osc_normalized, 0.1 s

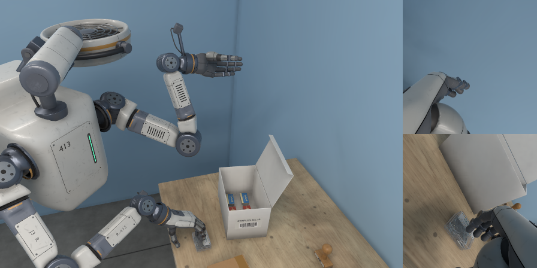R 379 113 48, 27 -8 -96, 54 84 8, 58, tips 15 10 125, 21 84 125, 4 84 125, -12 84 122, -28 86 109. L 369 453 544, 95 31 8, 26 -88 40, 96, tips 15 12 123, 21 -106 124, 4 -106 125, -13 -107 122, -28 -104 102. Camera 733 -409 891, -41 72 -56, 87 50 0

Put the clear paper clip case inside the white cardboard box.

[0.003, -0.019, 0.075, 0.000, 0.000, 0.000, -0.21, 0.000, 0.000, 0.000, 0.000, 0.000, 0.000, 0.000, 0.000, 0.000, 0.000, 0.000, 0.000, 0.000, 0.000, 0.000, 0.000, 0.000, 0.000, 0.000, 0.000, 0.000, -1.00, 0.000, 0.000, 0.000, 0.000, 0.000, 0.000, 0.000, 0.000, 0.000, 0.000, 0.000, 0.000, 0.000, 0.000, 0.000]
